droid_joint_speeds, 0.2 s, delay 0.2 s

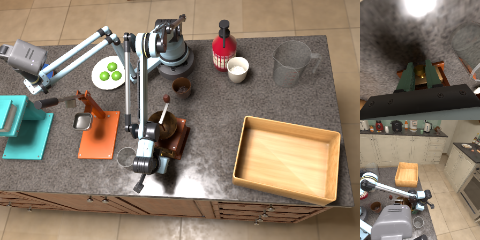R joints 48 50 124 -1 111 -168, 283 -316 32, -25 25 -94, -85 -52 9, 27. Camera 650 -355 1019, -40 17 -90, 65 75 -14

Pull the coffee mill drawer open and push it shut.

[0.00, -0.05, 0.05, 0.00, 0.00, 0.00, 1.00]
